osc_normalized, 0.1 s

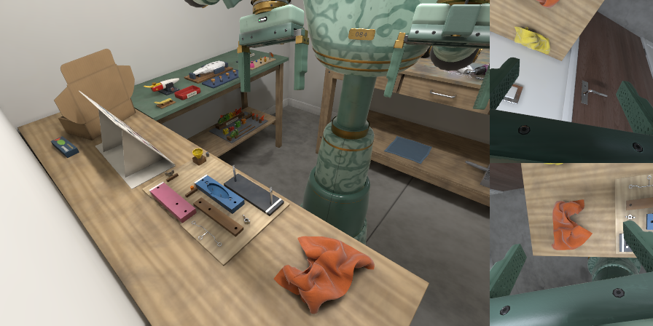R 451 -102 477, 39 16 -91, -12 -97 -23, 110. L 419 157 483, 42 0 -91, 0 100 0, 110. Base. Camera 891 101 677, -66 -41 -62, -48 87 -7

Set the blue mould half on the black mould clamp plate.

[-0.072, -0.078, -0.004, -0.125, 0.007, 0.258, -1.00, 0.000, 0.000, 0.000, 0.000, 0.000, 0.000, -1.00, 0.000, 0.000, 0.000]
